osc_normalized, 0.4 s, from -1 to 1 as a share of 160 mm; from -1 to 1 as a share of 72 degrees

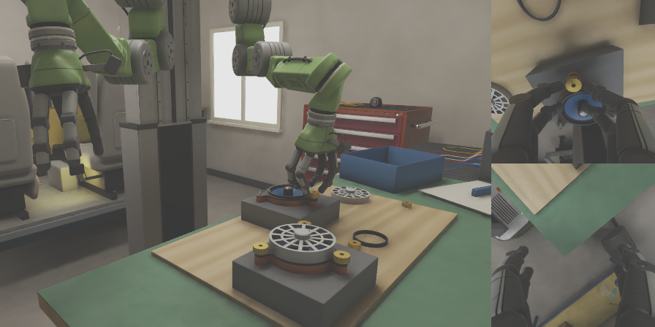R 357 -502 236, 15 2 -99, 78 -61 11, 126, tips 18 -74 147, 18 74 147, -18 74 147, -18 -74 147. L 472 -25 105, -17 6 -98, -30 -95 0, 29, tips 18 22 147, 18 -22 147, -18 -22 147, -18 22 146. Base. Camera 907 -726 351, -65 72 -23, 74 67 1

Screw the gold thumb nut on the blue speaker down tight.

[0.000, 0.000, 0.000, 0.000, 0.000, 0.000, -1.00, 0.000, 0.000, 0.000, 0.000, 0.000, 0.000, 0.000, 0.000, 0.000, 0.000, 0.000, 0.000, 0.004, 0.004, -0.022, -0.006, 0.003, 0.000, 0.90, 0.000, -0.040, 0.000, 0.000, 0.039, 0.000, 0.000, 0.042, 0.000, 0.000, -0.030, -0.002, 0.000, 0.000, 0.000]
